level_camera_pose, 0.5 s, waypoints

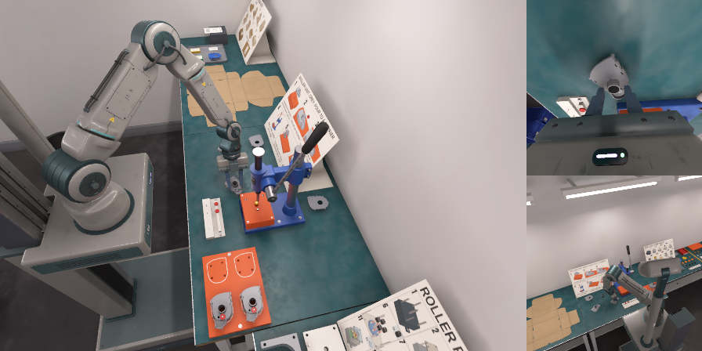R -88 856 661, 7 94 -34, 97 1 22, 36. Camera 888, 2 77 64, 100 -2 0
R478714415507594466597501522036

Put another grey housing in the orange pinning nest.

R478713416516591462594498534036
